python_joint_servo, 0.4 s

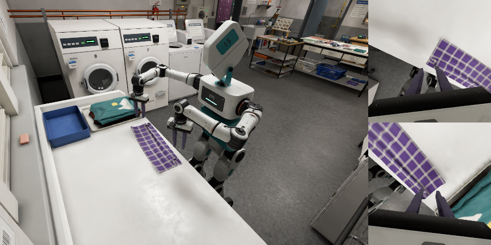R joints 100 60 -94 94 -85 94 -2, 480 -350 972, 0 1 -100, 58 -81 0, 41. L joints 93 27 -79 98 -85 102 107, 448 94 1003, 0 0 -100, 58 -81 0, 40. Torso joints 354. Base. Camera 934 754 1731, -50 -65 -57, -81 58 6
right.servo_j([1.744, 1.049, -1.639, 1.634, -1.476, 1.644, -0.036])
right.gripper.move(0.041)
left.servo_j([1.629, 0.473, -1.382, 1.702, -1.489, 1.778, 1.865])
left.gripper.move(0.040)
torso.move(0.354)
base.move(0.000, 0.000, 0.000)

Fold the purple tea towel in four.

right.servo_j([1.720, 1.042, -1.630, 1.638, -1.492, 1.637, -0.317])
right.gripper.move(0.028)
left.servo_j([1.610, 0.417, -1.403, 1.655, -1.518, 1.752, 1.874])
left.gripper.move(0.032)
